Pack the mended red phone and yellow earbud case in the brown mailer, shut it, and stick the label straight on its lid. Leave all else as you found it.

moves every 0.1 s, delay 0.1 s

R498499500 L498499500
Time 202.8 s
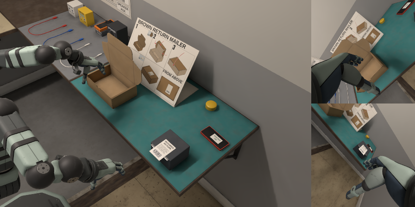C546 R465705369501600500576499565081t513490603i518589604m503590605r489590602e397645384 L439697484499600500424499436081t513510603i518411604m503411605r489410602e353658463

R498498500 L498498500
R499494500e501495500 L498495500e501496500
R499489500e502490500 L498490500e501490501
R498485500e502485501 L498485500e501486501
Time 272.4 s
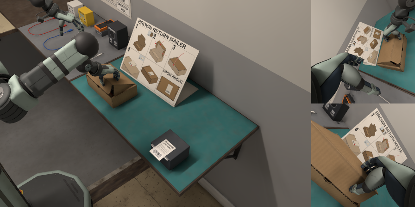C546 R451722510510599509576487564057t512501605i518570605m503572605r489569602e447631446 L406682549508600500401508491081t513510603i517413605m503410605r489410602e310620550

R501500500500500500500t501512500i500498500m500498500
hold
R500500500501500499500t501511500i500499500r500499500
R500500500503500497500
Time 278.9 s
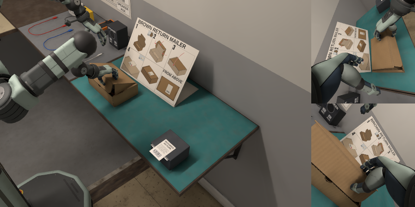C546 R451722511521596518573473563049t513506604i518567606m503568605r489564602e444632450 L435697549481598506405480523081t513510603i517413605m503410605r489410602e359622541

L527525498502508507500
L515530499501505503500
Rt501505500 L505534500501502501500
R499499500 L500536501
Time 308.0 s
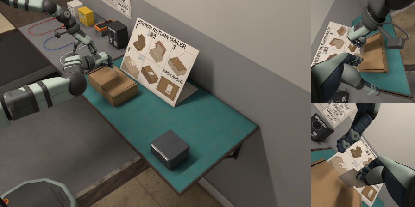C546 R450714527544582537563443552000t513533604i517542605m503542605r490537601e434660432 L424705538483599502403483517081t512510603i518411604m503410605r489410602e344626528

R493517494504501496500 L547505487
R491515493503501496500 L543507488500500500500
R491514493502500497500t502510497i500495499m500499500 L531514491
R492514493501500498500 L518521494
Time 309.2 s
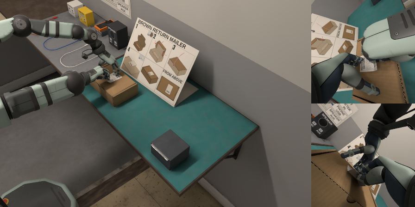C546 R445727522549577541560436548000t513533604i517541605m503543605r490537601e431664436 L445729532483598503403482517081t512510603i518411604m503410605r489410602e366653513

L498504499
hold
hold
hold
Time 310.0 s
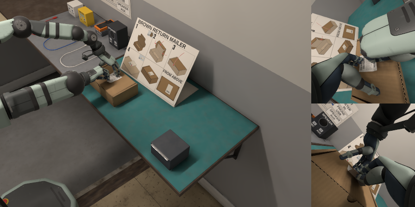C546 R444727522549577541560436548000t513533604i517541605m503543605r490538601e431664436 L446730532484599503403484517081t512510603i518411604m504411605r489410602e366653513

hold
hold
hold
Rt501505498i500498499
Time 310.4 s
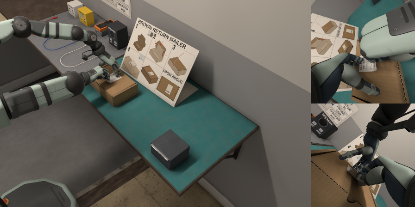C546 R445727522550577541560436548000t513533604i517541605m503543605r490538601e431664436 L446730532484599503403484517081t512510603i518411604m504411605r489410602e366653513

Rt500501500i500499500m500499500 Lm499497500
Rt500499500i500501500m500501500r500501500
hold
Rt500500499i500502501m500502500r500502500
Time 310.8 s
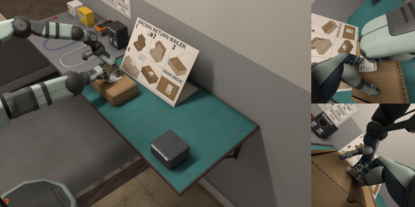C546 R445727522550577541560436548000t513530605i517541605m503543605r490538601e431664436 L446730532484599503403484517081t512510603i518411604m504411605r489410602e366653513

Rt500499500i500503501m500502500r500502500
Rt500497500i500507501m500505500r500505500 L497502499
Rt500493500i500509499m500508500r500508500
Rt500492499i500510500r500512501
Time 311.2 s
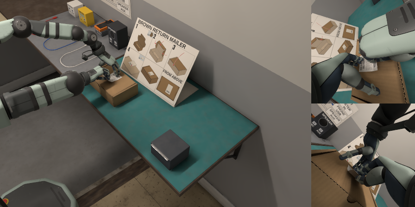C546 R445727522550577541560436548006t513528605i517545606m503548605r490543601e431664436 L446730532484599503403484517081t512510603i518411604m504411605r489410602e366653513

Rt500493499i500509500 Lm499497500
Rt500495499i500505500
Rt500496500 Lm498496500
R498499499r500501500
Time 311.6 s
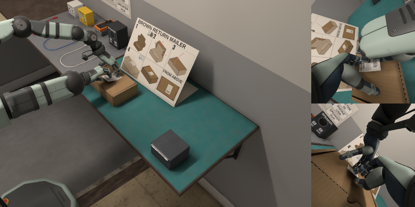C546 R445727523550577541560436548018t513522604i517552605m503552605r490552602e431664436 L446730532484599503403484517081t512510603i518411604m504411605r489410602e366653513

Rt500498501
Rt500500501
Rt500502501 Lm499496500
Rt500504500
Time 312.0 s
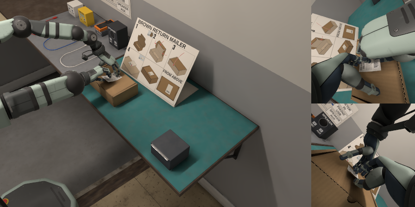C546 R444727522550577541560436548019t513521605i517552605m503552605r490552602e431664436 L445729532484599503403484517081t512510603i518411604m503410605r489410602e366653513

R500500499t499500500i500504500m500504500r500504500
R500499495498500503500t500496500i500508500m500508500r500508500
R500498490495500505500t500491500i500511500m500511500r500509500
R501496485493500508500t500489500i500512500m500512500r500510500e515508478
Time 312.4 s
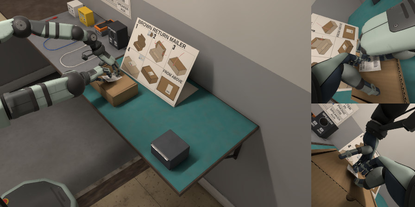C546 R444727520546580538562440550027t513519605i517559605m503559605r490559602e433664433 L445729532484599503403484517081t512510603i518411604m503410606r489410602e366653513

R504492482491500510500t500488500i500512500m501512500r500511500e516514471 Lm500497499
R509487481489500512500t500488500i500511500m501511500r500512500e514514472 Lm500498499
R514483480489499513500t500488500i500511500m500511500r500513500e511510475
R518480476489498512500t500488500i500511500m500511500r500513500 L495502497
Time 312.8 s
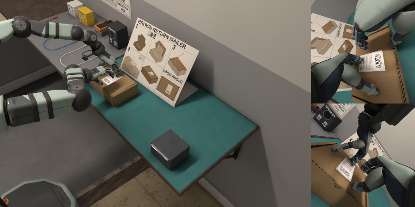C546 R448723512531592525571460558055t513505605i517573605m504573605r490573602e439670421 L446730532484599503403484517081t512510603i518411604m503410605r489410602e366654513

R521478472489496511500t500488500i500511500m500512500r500512500 L493502496
R524474468490494510500t500489499i500511500m500512500r500511500 L490502493
R525472465491493509500t500492499i500508499m500510500r500509500e513481469 L487502489
R524474465492493508500i500506499e509483471 L485502487m502502501
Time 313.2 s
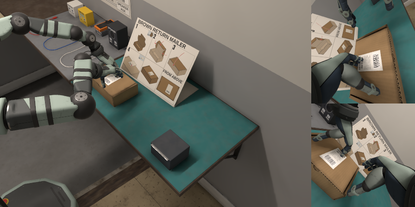C546 R458712497514598513571481568081t513492604i517586605m503587606r489587602e445663408 L443730530484599503403484516081t512510603i518411604m502406604r489410602e363649517

R520478470493493507500r500503500e507485476 L485502487m502504502
R512485482496496505500 L485501488m502505502e493497508
R504493494498498502500 L485502489m502506502e493496507
R500499499 L485502490e494494505
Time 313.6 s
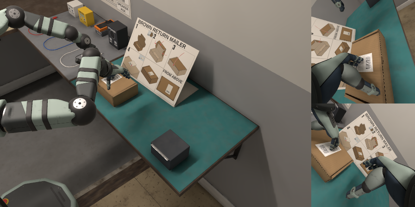C546 R464706488506600507566491574081t513490603i517589604m503589606r489590602e447659400 L438730525484599503403484516081t512510603i518411604m503407605r489410602e359644521

L485502489m502506501
L486502489m501505501
L487502490m501505501
R499499500 L491502493
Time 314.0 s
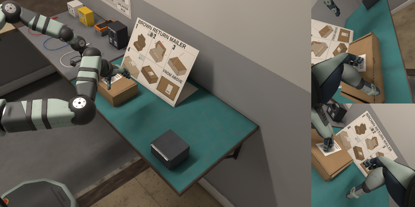C546 R464706488506600506566491574081t512490603i517588604m503590606r489590602e447659400 L433730521484599503403484516081t512510603i518411604m504411605r489410602e356641523

L494502497
hold
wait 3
R497499500 Lm500502501
hold
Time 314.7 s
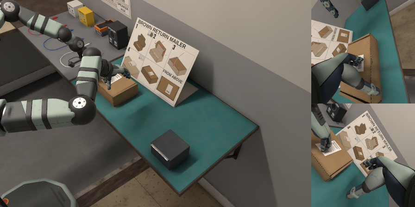C546 R464706488506600506566491574081t512490603i517588604m503590606r489590602e447659400 L432730520484599503403484516081t512510603i518411604m504411605r489410602e356641524

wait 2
L497502499
L497500499
L497494499
L497486500
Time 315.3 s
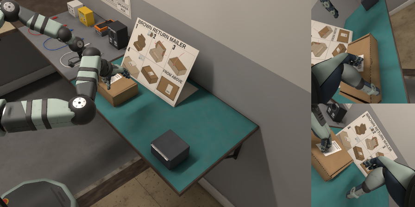C546 R464706488506600506566491574081t512490603i517588604m503590606r489590602e447659401 L432730520483599503403483517081t512510603i518411604m503411606r489410602e355640524

L496473505500499499500m500499499
L492464510499497497500m500498499
L488462518499494495500
L485464523500493493500
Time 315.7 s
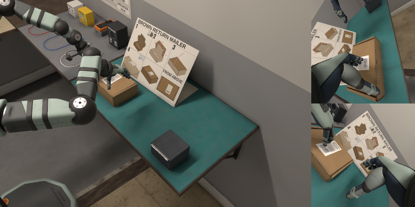C546 R464706488506600506566491574081t512490603i517588604m503590606r489590602e447659400 L430718524486599502402486513081t512510603i518411604m504411605r489410602e348631527

L484466525499493492500
L485468524499493493500e471490513
L489476518500494495500e479495509
L493484511500496497500
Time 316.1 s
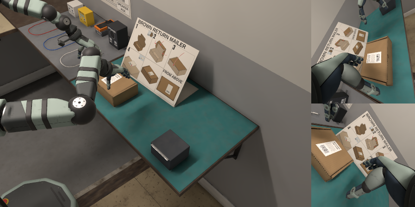C546 R463706489506600506566491574081t512490603i517588604m503590606r489590602e447659401 L424703534497600500400497503081t512510603i518411604m504411605r489410602e335625532

L496493505
hold
L499499499500500500500
hold
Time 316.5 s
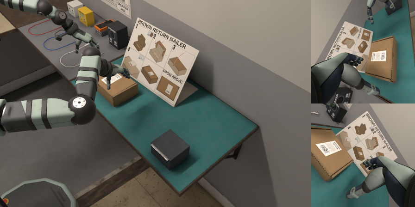C546 R464706489506600506566491574081t512490603i517588604m503590606r489590602e447659401 L423701536499600500400499500081t512510603i518411604m504411605r489410602e334625533

hold
hold
hold
L499500499
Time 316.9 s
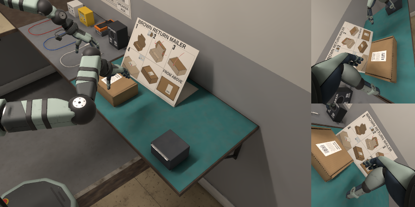C546 R463706489506600506566491574081t512490603i517588604m503590606r489590602e447659401 L423701536499600500400499500081t512510603i518411604m504411605r489410602e334625533

hold
hold
hold
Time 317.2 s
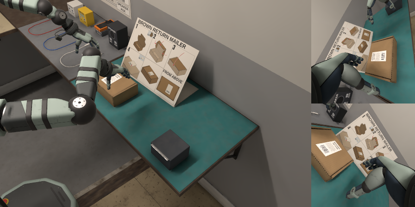C546 R463706489506600506566491574081t512490603i517588604m503590606r489590602e447659401 L423701536499600500400499500081t512510603i518411604m504411605r489410602e334625533

hold
hold
hold
hold
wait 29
done
